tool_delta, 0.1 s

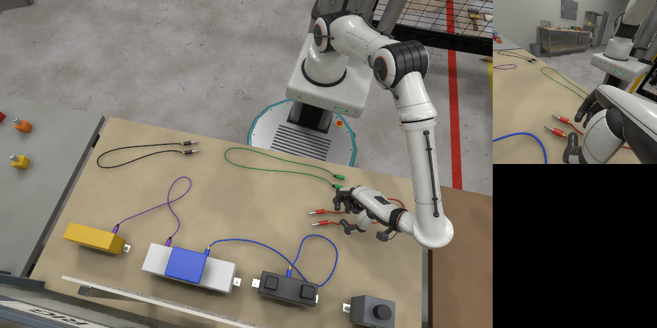R 289 1006 285, -44 89 -10, -23 0 97, 13, tips 24 42 155, 24 92 157, 9 61 105, -14 57 94, -30 55 84. Base. Camera 1875, -1 90 43, 100 1 0

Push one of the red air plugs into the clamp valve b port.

R489497514499499504501t500500500i500500499m499500500r500500500l501500499 B500500500
